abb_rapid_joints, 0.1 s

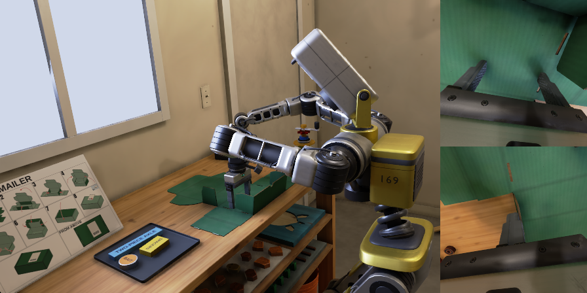R joints 104 23 -115 64 -69 79 -142, 560 -168 71, -1 0 -100, 3 100 0, 0. L joints 104 8 -119 80 -70 67 -118, 474 16 15, 1 0 -100, 3 100 0, 94. Torso joints 342. Base. Camera -277 1074 622, 59 -76 -29, -80 -59 -10
T_ROB_R: MoveAbsJ [104.1,23.0,-114.9,64.3,-69.4,79.4,-142.0], vmax, fine, tool0;
T_ROB_R: g_MoveTo 0.0;
T_ROB_L: MoveAbsJ [104.0,8.3,-119.0,79.8,-70.3,67.0,-117.9], vmax, fine, tool0;
T_ROB_L: g_MoveTo 94.1;
Set_torso [341.8];
Set_base [0.0,0.0,0.0];

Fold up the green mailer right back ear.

T_ROB_R: MoveAbsJ [101.2,18.3,-114.3,61.2,-69.8,77.8,-140.1], vmax, fine, tool0;
T_ROB_L: MoveAbsJ [101.8,7.6,-120.2,78.5,-71.1,65.6,-118.3], vmax, fine, tool0;
T_ROB_L: g_MoveTo 94.2;
Set_torso [340.4];
